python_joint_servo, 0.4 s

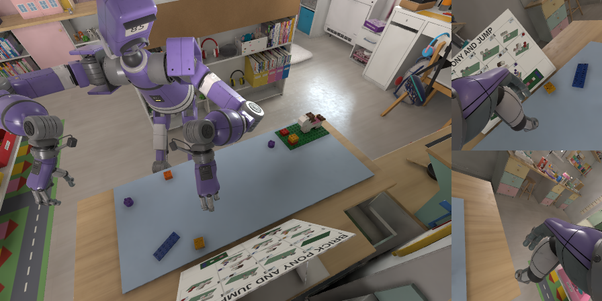R joints 137 49 -100 116 61 -82 86, 555 -179 168, 0 0 -100, 96 -30 0, 51, tips 14 14 124, 23 80 126, 7 80 125, -10 40 66. L joints 78 53 -29 114 44 -95 47, 555 295 144, 0 -1 -100, -97 -24 0, 47, tips 15 -16 124, 24 -78 125, 6 -78 125, -10 -40 66. Torso joints 326. Base. Camera 861 402 753, -64 -7 -77, -4 100 -5
right.servo_j([2.386, 0.863, -1.752, 2.018, 1.061, -1.434, 1.505])
right.gripper.move(0.051)
right.move_thumb(0.014, 0.014, 0.124)
right.move_index(0.023, 0.080, 0.126)
right.move_middle(0.007, 0.080, 0.125)
right.move_ring(-0.010, 0.040, 0.066)
left.servo_j([1.357, 0.933, -0.499, 1.981, 0.760, -1.657, 0.818])
left.gripper.move(0.047)
left.move_thumb(0.015, -0.016, 0.124)
left.move_index(0.024, -0.078, 0.125)
left.move_middle(0.006, -0.078, 0.125)
left.move_ring(-0.010, -0.040, 0.066)
torso.move(0.326)
base.move(0.000, 0.000, 0.000)

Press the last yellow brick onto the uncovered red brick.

right.servo_j([2.373, 0.867, -1.757, 2.018, 1.044, -1.426, 1.509])
right.gripper.move(0.052)
right.move_thumb(0.015, 0.013, 0.124)
left.servo_j([1.421, 0.796, -0.588, 1.900, 0.547, -1.821, 1.052])
left.gripper.move(0.051)
left.move_thumb(0.015, -0.014, 0.125)
left.move_index(0.024, -0.080, 0.125)
left.move_middle(0.006, -0.079, 0.125)
